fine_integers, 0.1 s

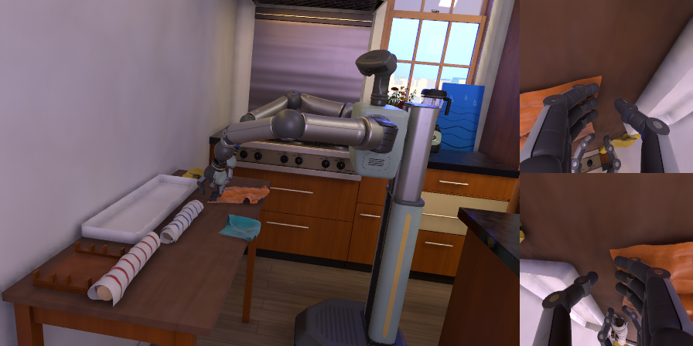R 707 -25 34, 30 32 -90, -95 10 -29, 24, tips 0 -22 145, 23 20 147, 0 20 147, -23 20 147. L 702 129 31, 32 -33 -89, 95 10 30, 23, tips 0 21 145, 23 -19 147, 0 -19 146, -23 -19 146. Base. Camera 324 1575 545, 11 -96 -27, -99 -14 8
70733,-2501,3352,-18458,19472,372,2435,0,-2165,14486,2303,2010,14653,0,2040,14684,-2303,2014,14676,70184,12867,3068,18390,19354,-278,2251,0,2082,14505,2303,-1922,14663,0,-1939,14601,-2303,-1883,14631,0,0,0

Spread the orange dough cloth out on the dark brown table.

70756,-2515,2810,-18461,19480,380,2523,0,-2268,14492,2303,1951,14664,0,2110,14695,-2303,2022,14671,70163,12824,2848,18382,19336,-305,2303,0,2183,14427,2303,-2279,14774,0,-2016,14590,-2303,-1866,14615,-8,-9,-3
